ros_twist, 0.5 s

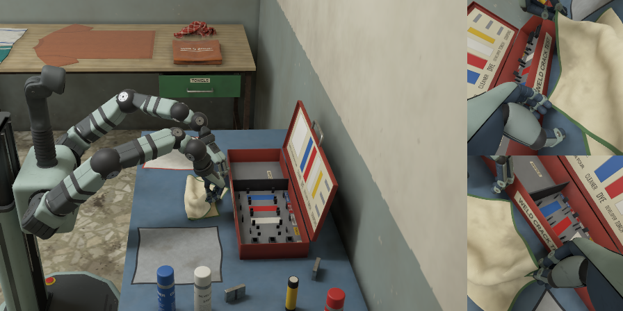R 593 -123 75, -26 0 -96, 96 13 -26, 0, tips 12 38 104, 19 46 107, 4 34 103, -11 38 102. L 620 63 40, 0 0 -100, -69 73 0, 35, tips 13 -15 105, 18 -63 106, 4 -63 106, -10 -63 102. Base. Camera 528 -1606 1132, 8 85 -52, 100 -8 3

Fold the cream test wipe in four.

right_twist: {linear: {x: 0.003, y: 0.011, z: -0.013}, angular: {x: 0.00, y: 0.00, z: 0.00}}
right_gripper: {position: 0.000}
right_thumb: {thumb_x: 0.000, thumb_y: 0.000, thumb_z: 0.000}
right_index: {index_x: 0.000, index_y: 0.000, index_z: 0.000}
right_middle: {middle_x: 0.000, middle_y: 0.000, middle_z: 0.000}
right_ring: {ring_x: 0.000, ring_y: 0.000, ring_z: 0.000}
left_twist: {linear: {x: 0.010, y: -0.014, z: -0.007}, angular: {x: 0.00, y: -0.01, z: -0.57}}
left_gripper: {position: 0.035}
left_thumb: {thumb_x: 0.000, thumb_y: 0.000, thumb_z: 0.000}
left_index: {index_x: 0.000, index_y: 0.000, index_z: 0.000}
left_middle: {middle_x: 0.000, middle_y: 0.000, middle_z: 0.000}
left_ring: {ring_x: 0.000, ring_y: 0.000, ring_z: 0.000}
cmd_vel: {linear: {x: 0.000, y: 0.000}, angular: {z: 0.000}}
